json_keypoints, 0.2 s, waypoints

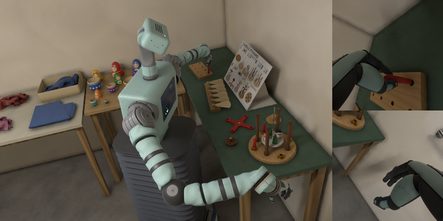R 574 -271 943, 0 0 -100, 72 70 0, 35, tips 12 15 104, 18 63 106, 4 63 105. L 56 867 887, -20 8 -98, -18 -98 -5, 2, tips 13 -29 104, 14 -51 105, 6 -37 58. Base. Camera 548 -1029 1897, -35 74 -57, 93 32 -16
{"right": {"points": [574.5, -271.5, 1062.6, 554.0, -290.8, 942.7, 593.8, -252.1, 942.5], "thumb": [12.5, 15.0, 104.3], "index": [18.3, 63.1, 105.7], "middle": [3.8, 63.0, 105.1]}, "left": {"points": [79.5, 856.8, 1004.5, 53.6, 855.7, 886.8, 57.5, 877.4, 887.8], "thumb": [12.8, -29.3, 104.1], "index": [13.5, -50.9, 104.6], "middle": [5.7, -37.2, 58.2]}, "base": [0.0, 0.0, 0.000]}

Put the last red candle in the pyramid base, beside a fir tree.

{"right": {"points": [574.6, -272.2, 1062.4, 554.3, -291.2, 942.4, 593.8, -252.9, 942.3], "thumb": [12.5, 15.1, 104.3], "index": [18.2, 63.1, 105.6], "middle": [3.8, 63.1, 105.0]}, "left": {"points": [97.6, 849.2, 1031.3, 71.8, 849.1, 913.7, 75.4, 868.8, 914.5], "thumb": [13.6, -39.1, 100.8], "index": [14.9, -41.7, 101.3], "middle": [5.7, -37.2, 55.2]}, "base": [0.2, 0.0, -0.001]}
